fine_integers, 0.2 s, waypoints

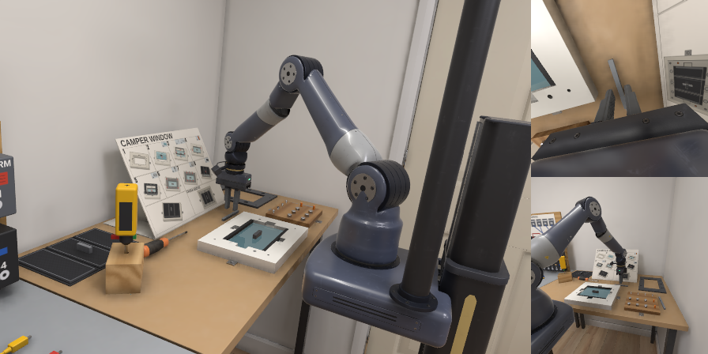R 546 -220 39, 0 0 -100, 100 1 0, 20. Base. Camera -28 899 481, 37 -90 -25, -91 -40 11
54609,-22047,3945,22083,22335,-28,2022,0,0,0

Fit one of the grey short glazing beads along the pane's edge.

54592,-22055,2572,22190,22242,-37,2022,15,0,4
